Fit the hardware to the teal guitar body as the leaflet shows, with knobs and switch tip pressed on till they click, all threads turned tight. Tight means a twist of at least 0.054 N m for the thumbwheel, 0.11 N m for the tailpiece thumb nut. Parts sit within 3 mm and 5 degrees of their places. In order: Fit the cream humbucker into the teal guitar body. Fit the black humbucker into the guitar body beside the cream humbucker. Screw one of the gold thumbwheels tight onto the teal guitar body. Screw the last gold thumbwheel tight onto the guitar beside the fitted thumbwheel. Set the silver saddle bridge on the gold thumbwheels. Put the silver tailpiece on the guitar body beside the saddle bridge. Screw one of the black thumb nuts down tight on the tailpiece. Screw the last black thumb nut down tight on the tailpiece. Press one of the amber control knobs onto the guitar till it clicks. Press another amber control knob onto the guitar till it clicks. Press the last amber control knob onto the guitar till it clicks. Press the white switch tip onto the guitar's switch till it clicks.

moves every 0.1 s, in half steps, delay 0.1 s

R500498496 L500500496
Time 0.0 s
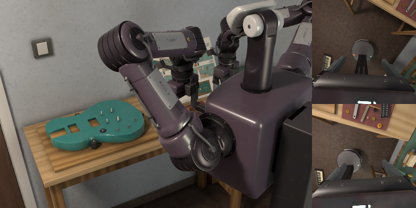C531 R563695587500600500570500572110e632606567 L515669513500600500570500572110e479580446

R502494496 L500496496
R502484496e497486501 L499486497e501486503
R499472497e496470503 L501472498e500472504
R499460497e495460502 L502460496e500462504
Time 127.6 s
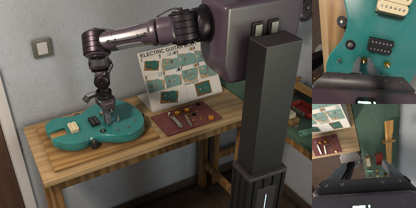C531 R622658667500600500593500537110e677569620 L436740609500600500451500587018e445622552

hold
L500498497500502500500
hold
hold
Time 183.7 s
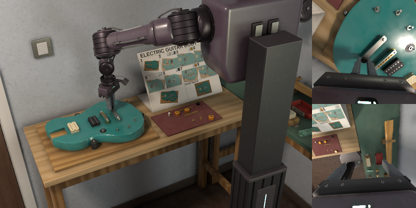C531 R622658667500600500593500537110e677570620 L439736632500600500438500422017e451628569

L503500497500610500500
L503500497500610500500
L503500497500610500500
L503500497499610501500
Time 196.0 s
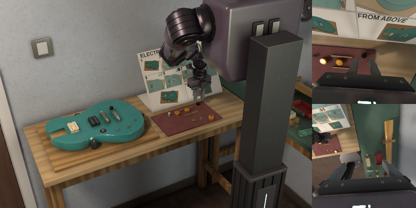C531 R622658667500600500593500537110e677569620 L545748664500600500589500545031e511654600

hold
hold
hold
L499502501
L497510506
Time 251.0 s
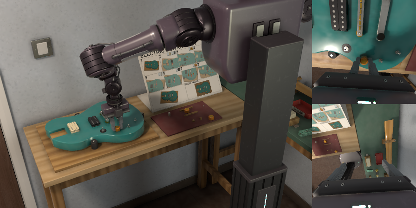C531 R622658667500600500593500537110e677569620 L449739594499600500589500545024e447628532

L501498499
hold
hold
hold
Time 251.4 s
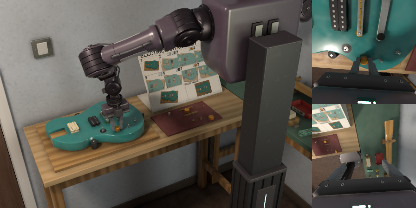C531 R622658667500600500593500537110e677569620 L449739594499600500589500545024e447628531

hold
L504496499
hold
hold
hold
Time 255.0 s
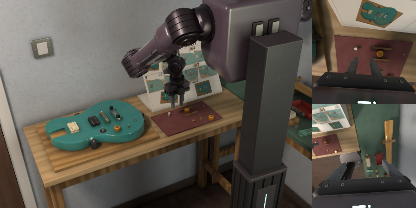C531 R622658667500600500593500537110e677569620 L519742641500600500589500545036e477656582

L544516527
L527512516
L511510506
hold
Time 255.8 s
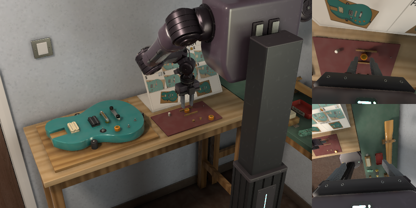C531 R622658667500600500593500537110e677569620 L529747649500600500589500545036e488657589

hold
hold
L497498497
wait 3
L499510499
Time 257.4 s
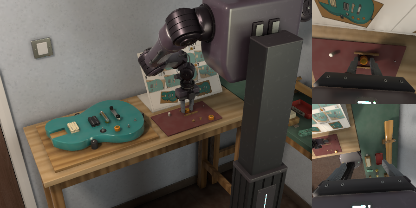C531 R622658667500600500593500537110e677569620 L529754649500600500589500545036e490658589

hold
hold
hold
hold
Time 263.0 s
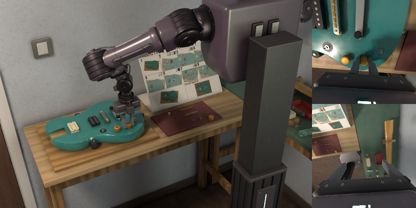C531 R622658667500600500593500537110e677569620 L461740600500600500589500545024e448634536

L500492497
hold
hold
L503498497
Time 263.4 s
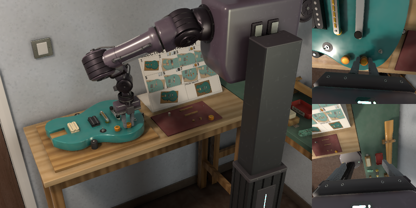C531 R622658667500600500593500537110e677569620 L461740600500600500589500545024e448634536

hold
hold
hold
L501498499
hold
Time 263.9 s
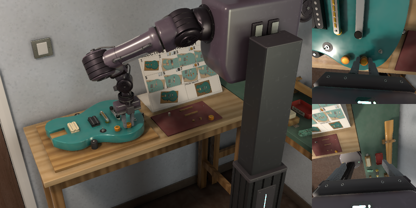C531 R622658667500600500593500537110e677569620 L461740600500600500589500545024e448634536

hold
hold
L501498499500500500511
hold
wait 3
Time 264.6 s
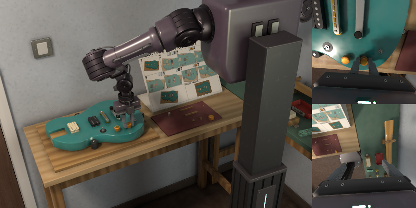C531 R622658667500600500593500537110e677569620 L461740600500600500589500545032e448634536

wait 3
L500500497
hold
L500488497
L500468497
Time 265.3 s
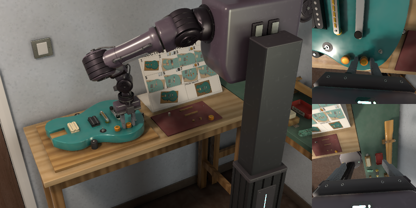C531 R622658667500600500593500537110e677569620 L461740600500600500589500545035e448634536

L517460503
L541464510500502500503
L568476521500506500500
L587488527500506500500
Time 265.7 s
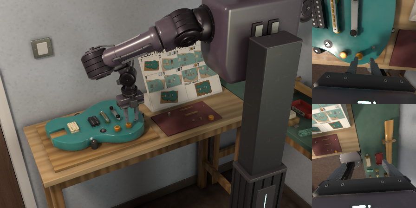C531 R622658667500600500593500537110e677569620 L467732602500600500590500544035e447632536

L597498531500506500500
L599504532500508500500
L596506529500508500500
L597508528500506500500e529534572
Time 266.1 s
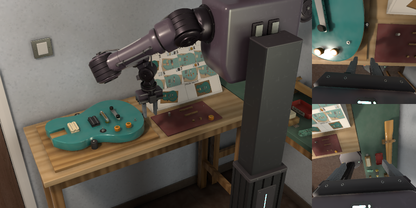C531 R622658667500600500593500537110e677569620 L488732609500600500592500539038e451641545

L597510528500506500500e527516588
L596510529500506500500e533512591
L596512529500506500500e540514590
L596514529500506500500e549520581
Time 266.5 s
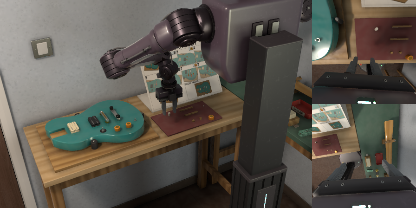C531 R622658667500600500593500537110e677569620 L509735616500600500594500535038e458647563

L596514529500508500500e560526570
L594514528500508500500e567528563
L594516528500506500500e571526559
L592518528501506499500e574522553
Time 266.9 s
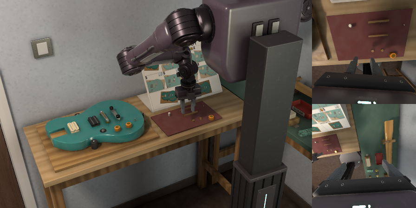C531 R622658667500600500593500537110e677569620 L533739624499600500596501529038e475653582

L589520528501506499500
L582520524500506500500
L569520519500508500500
L552518516501508499500
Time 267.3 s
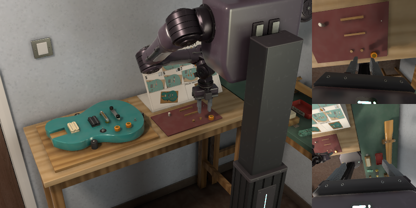C531 R622658667500600500593500537110e677569620 L551744630499600500597501524038e491657591

L534516509
L517512503501504499500
L506506500
hold
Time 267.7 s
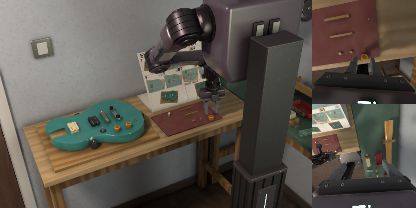C531 R622658667500600500593500537110e677569620 L557747632500600500598500521038e496658593

L500500497500500500500
hold
hold
L499504496
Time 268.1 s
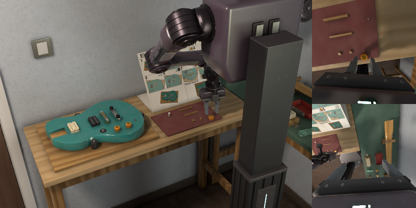C531 R622658667500600500593500537110e677569620 L557747632500600500598500521038e496658593

L499516496
L500526497
L500528497
L499520499
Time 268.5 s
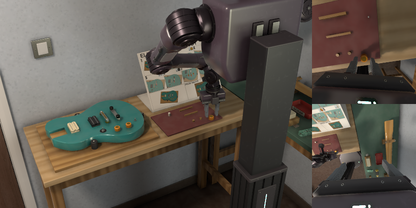C531 R622658667500600500593500537110e677569620 L557752631500600500598500521038e497659592

L500512497
hold
L500500497
L499498499500500500462
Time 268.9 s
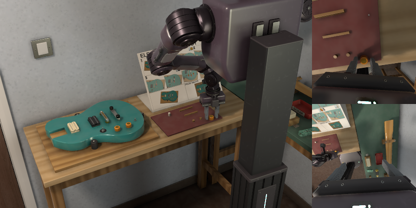C531 R622658667500600500593500537110e677569620 L557754631500600500598500521038e498659592

hold
hold
hold
hold
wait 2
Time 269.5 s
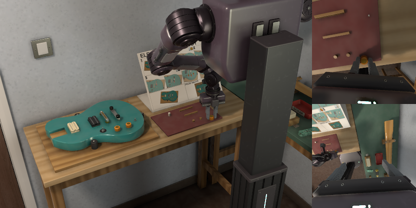C531 R622658667500600500593500537110e677569620 L557754631500600500598500521024e498659592

hold
L499484496
L493468496
L469464491e467486501
L442468487e445482492
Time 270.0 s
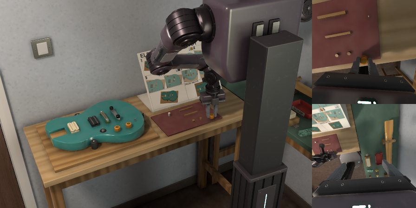C531 R622658667500600500593500537110e677569620 L557750631500600500598500521024e496659592

L418470482
L406470478
L401472476
L401476476
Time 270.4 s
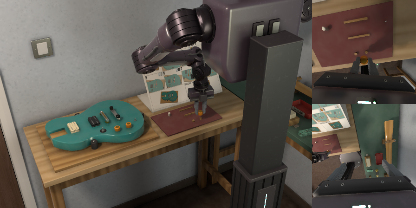C531 R622658667500600500593500537110e677569620 L540744628500600500598500521024e481655587

L401476476
L403478478
L401478476e438462451
L400480475e444458448
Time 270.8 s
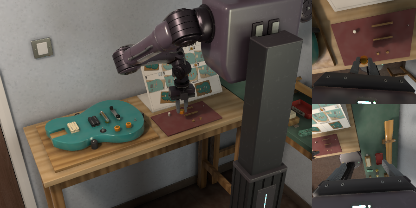C531 R622658667500600500593500537110e677570620 L518738623500600500598500521024e465649575

L400482478e451462444
L400484478e457464444
L401482476e462464444
L401484476e468462447
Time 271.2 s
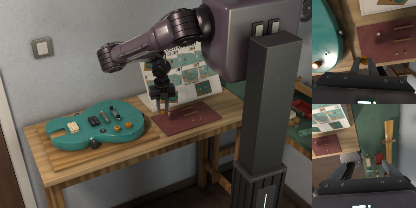C531 R622658667500600500593500537110e677570620 L494734618500600500598500521024e452638559

L406488478
L414492481
L431496484
L449500488
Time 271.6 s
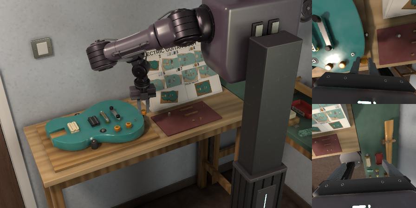C531 R622658667500600500593500537110e677569620 L474732613500600500598500521024e447632550

L469504491
L485506493
L496504496
hold
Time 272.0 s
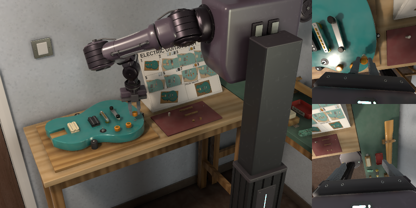C531 R622658667500600500593500537110e677569620 L467733612500600500598500521024e447631548

hold
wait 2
L503498500
hold
hold
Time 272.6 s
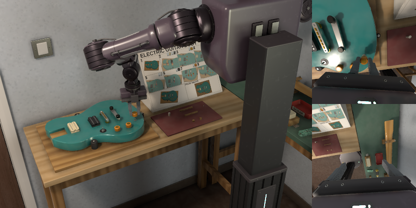C531 R622658667500600500593500537110e677569620 L468733612500600500598500521024e447631548

hold
L501502499
L501506499
L500508497
L500508497
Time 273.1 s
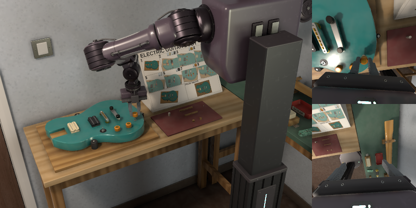C531 R622658667500600500593500537110e677569620 L468734612500600500598500521024e447631549

L501510496
L501510496
L501510499
L500508500
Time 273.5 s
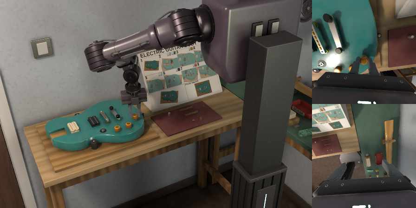C531 R622658667500600500593500537110e677569620 L468736612500600500598500521024e448632549

L499510499
L499514499
L499520499
L499524499
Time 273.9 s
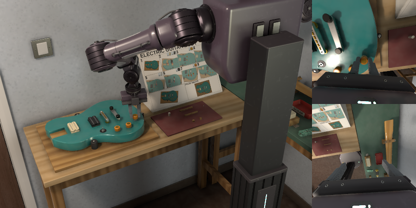C531 R622658666500600500593500537110e677569620 L468736612499600500598501521024e448633549

L500528497
L499530496
L499498499
L501478499
